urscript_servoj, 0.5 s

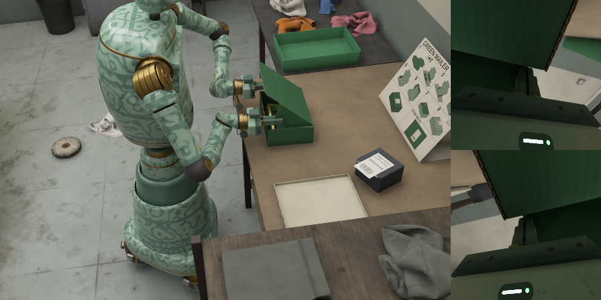R joints 30 29 -75 111 -33 -88 118, 481 -92 116, 100 1 -4, -1 100 3, 2. L joints 57 35 -109 115 -4 -120 152, 471 144 114, 100 6 -4, -6 100 -3, 2. Torso joints 336. Base. Camera 311 -1563 1282, -2 75 -66, 100 -3 -6
servoj([0.5238, 0.5056, -1.3151, 1.9416, -0.5741, -1.5338, 2.0599]) # right
rq_move(250) # right
servoj([1.0026, 0.6082, -1.9051, 2.0082, -0.0731, -2.0996, 2.6494]) # left
rq_move(250) # left
set_torso([0.336])
set_base([0.000, 0.000, 0.0000])

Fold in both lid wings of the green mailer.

servoj([0.5193, 0.5015, -1.3074, 1.9401, -0.5639, -1.5413, 2.0590]) # right
rq_move(255) # right
servoj([0.9899, 0.6012, -1.8924, 1.9953, -0.0658, -2.1163, 2.6512]) # left
rq_move(208) # left
set_base([0.000, 0.000, 0.0001])
